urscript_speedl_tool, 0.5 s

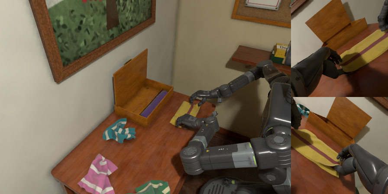R 343 955 1128, -41 91 5, -86 -41 30, 21, tips 15 29 124, 21 65 125, 4 65 125, -13 65 122, -28 67 109. L 238 957 932, -27 91 31, 73 41 -55, 21, tips 15 -29 124, 21 -65 125, 4 -65 125, -13 -65 122, -27 -67 109. Camera 982, 0 62 78, 100 0 0

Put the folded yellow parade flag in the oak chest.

speedl(in_tool([0.001, -0.002, -0.004, 0.00, 0.00, 0.00]), a=5) # right
rq_move(200) # right
set_thumb([0.000, 0.000, 0.000]) # right
set_index([0.000, 0.000, 0.000]) # right
set_middle([0.000, 0.000, 0.000]) # right
set_ring([0.000, 0.000, 0.000]) # right
set_little([0.000, 0.000, 0.000]) # right
speedl(in_tool([0.001, 0.002, -0.003, 0.00, 0.00, 0.00]), a=5) # left
rq_move(199) # left
set_thumb([0.000, 0.000, 0.000]) # left
set_index([0.000, 0.000, 0.000]) # left
set_middle([0.000, 0.000, 0.000]) # left
set_ring([0.000, 0.000, 0.000]) # left
set_little([0.000, 0.000, 0.000]) # left
